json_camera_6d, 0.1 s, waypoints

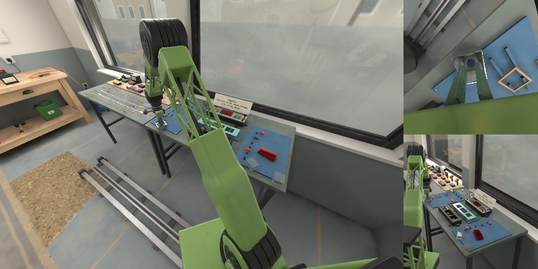R -304 -72 1010, 0 74 67, -54 -56 62, 19. Base. Head -16 42. Camera 1474, 0 -74 -67
{"arm": {"position": [-0.304, -0.072, 1.010], "rotation": [-0.839, 0.367, -0.401, -0.544, -0.562, 0.624], "gripper": 0.019}, "base": [0.000, 0.000, 0.000], "head": [-0.279, 0.735]}

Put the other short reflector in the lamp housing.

{"arm": {"position": [-0.304, -0.071, 1.012], "rotation": [-0.841, 0.363, -0.400, -0.540, -0.566, 0.623], "gripper": 0.019}, "base": [0.000, 0.000, 0.000], "head": [-0.289, 0.733]}
